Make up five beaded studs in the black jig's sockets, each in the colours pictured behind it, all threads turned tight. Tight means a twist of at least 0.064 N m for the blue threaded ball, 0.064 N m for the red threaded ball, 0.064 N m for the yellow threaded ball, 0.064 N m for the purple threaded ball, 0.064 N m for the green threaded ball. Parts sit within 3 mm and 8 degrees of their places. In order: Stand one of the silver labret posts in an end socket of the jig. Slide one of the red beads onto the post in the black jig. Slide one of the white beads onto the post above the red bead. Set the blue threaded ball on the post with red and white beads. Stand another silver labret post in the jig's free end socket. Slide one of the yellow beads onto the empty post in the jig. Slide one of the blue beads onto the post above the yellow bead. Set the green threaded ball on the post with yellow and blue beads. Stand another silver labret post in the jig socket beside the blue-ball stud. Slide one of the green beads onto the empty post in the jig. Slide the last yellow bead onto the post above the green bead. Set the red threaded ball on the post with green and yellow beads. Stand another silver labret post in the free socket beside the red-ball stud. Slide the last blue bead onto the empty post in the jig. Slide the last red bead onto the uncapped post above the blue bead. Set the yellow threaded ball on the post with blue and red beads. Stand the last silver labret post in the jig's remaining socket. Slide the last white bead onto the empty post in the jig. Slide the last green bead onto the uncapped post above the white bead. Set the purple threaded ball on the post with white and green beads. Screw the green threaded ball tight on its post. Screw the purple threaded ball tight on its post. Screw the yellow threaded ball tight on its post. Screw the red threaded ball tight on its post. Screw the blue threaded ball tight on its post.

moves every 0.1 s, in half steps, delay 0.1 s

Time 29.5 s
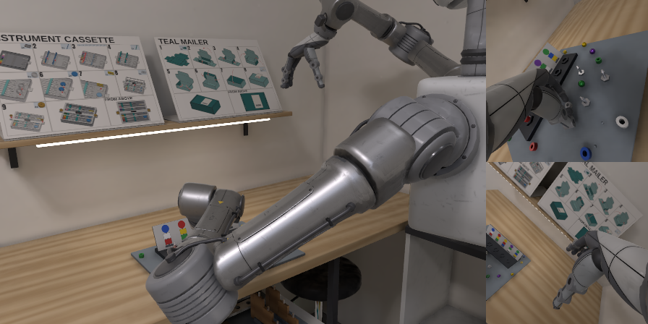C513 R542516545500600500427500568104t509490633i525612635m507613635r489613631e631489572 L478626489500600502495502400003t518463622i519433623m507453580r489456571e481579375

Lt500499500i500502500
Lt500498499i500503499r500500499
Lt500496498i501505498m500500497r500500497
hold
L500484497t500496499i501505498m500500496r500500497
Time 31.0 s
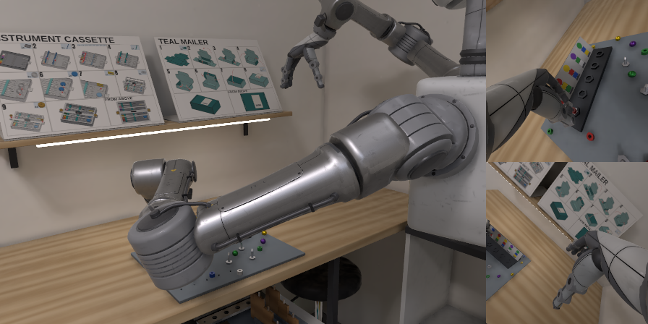C513 R541516544500600500427500568104t509490633i525612635m507613635r489613631e631489572 L451614495501600502493502400000t518460622i519435624m507453573r489455565e473567386

Lt500497499i500503499
Lt500497499m500500501r500500501
L500500500t500497499
L500502500t500497499
L500504500
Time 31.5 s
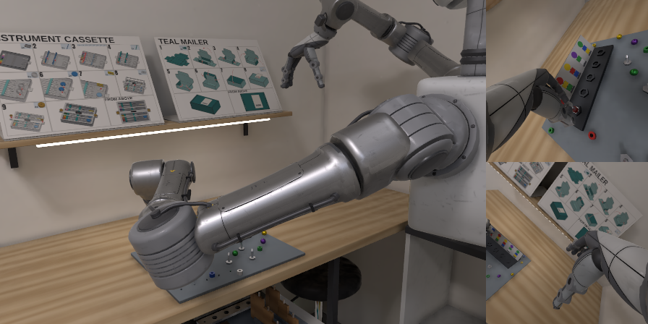C513 R542516544500600500427500568104t509490633i525612635m507613635r489613631e631489572 L450614495500600502494502400000t518460623i518435624m507453573r489455564e473567386

L502506499
L502510499
L502514499
L502514499
L503512500
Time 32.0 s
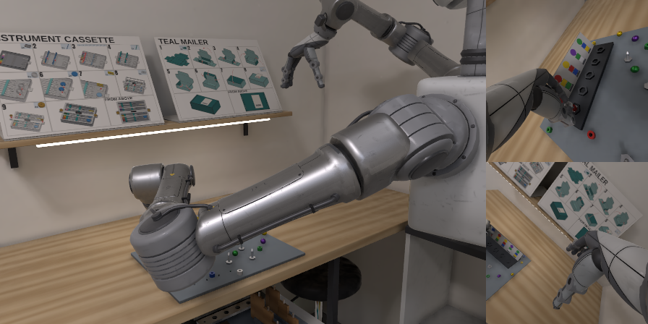C513 R542516544500600500427500568104t509490633i525612635m507613635r489613631e631489572 L450617495500600502494502400000t518460623i518435624m507453573r489455565e474568386

L503508500
L503504500
hold
hold
L502498499
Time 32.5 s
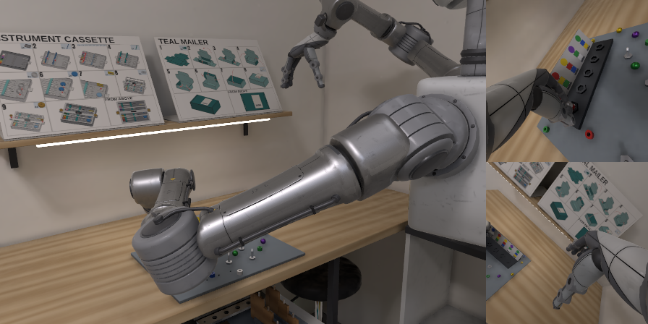C513 R542516544500600500427500568104t509490633i525612635m507613635r489613631e631489572 L450619495500600502494502400000t518460623i518435624m507453573r489455565e474570386

hold
hold
Lt500498499i501502499
Lt500501500i500501500
Li500499500
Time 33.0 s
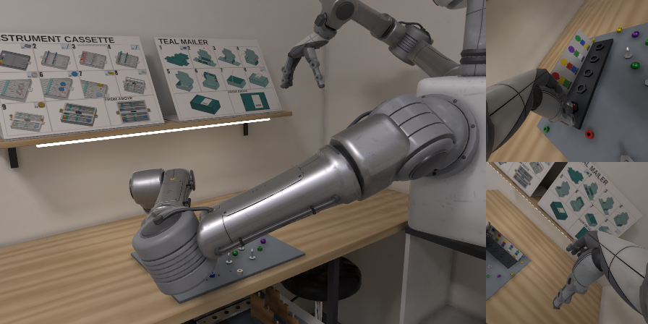C513 R542516544500600500427500568104t509490633i525612635m507613635r489613631e631489572 L450619495500600502494502400001t518461622i519435624m507453573r489455565e474570386

Lt500501500
Lt500501500i500498500
Lt500501500
Lt499505500i499495500
Lt499507500m500500503r500501503
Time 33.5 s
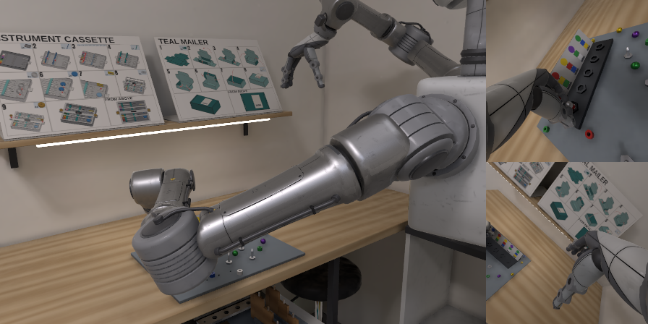C513 R542516544500600500427500568104t509490633i525612635m507613635r489613631e631489572 L450619495500600502494502400004t517463623i518433624m507453573r489455565e474570386

Lm500500505r500501505
Li500500499m500500506r500501505
hold
Li500501500r500500502
hold
Lm500500501
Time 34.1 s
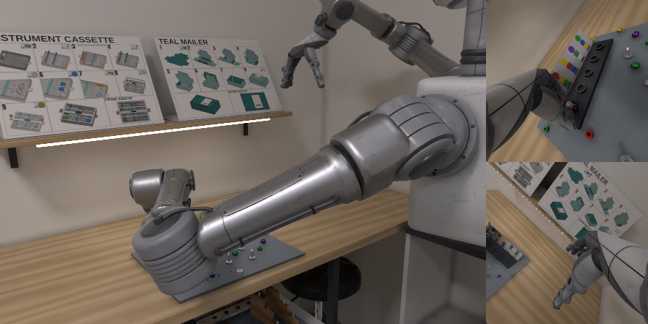C513 R542516544500600500427500568104t509490633i525612635m507613635r489613631e631489572 L450619495500600502494502400012t516469623i518429624m507453579r489456571e474570386

L503482500500506500500
L501458502499512496500
L499436513499522491500
L497426531496530488500
L496432557495536486500
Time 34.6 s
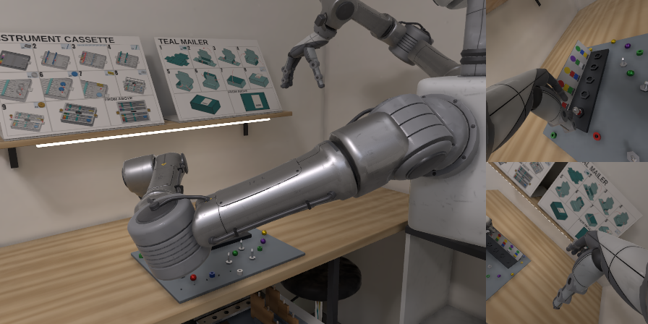C513 R542516544500600500427500568104t509490633i525612635m507613635r489613631e631489572 L450610497505600501482502402012t516469623i518429624m507453580r489456571e472565389

L493452581494538485500
L494476589495536486500
L495492584495532489500
L496502571494528492500
L500528549497520495500
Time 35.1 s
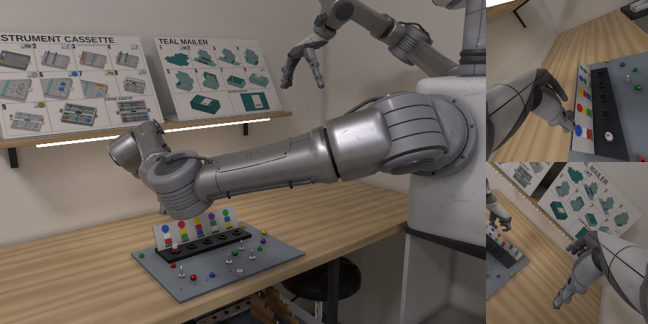C513 R542516545500600500427500568104t509490633i525612635m507613635r489613631e631489572 L448602518517598493452502412012t516469623i518429624m507453580r489456571e472555424

L502564523499510498500
L500574503498502501500
L501556494
L503532493
hold
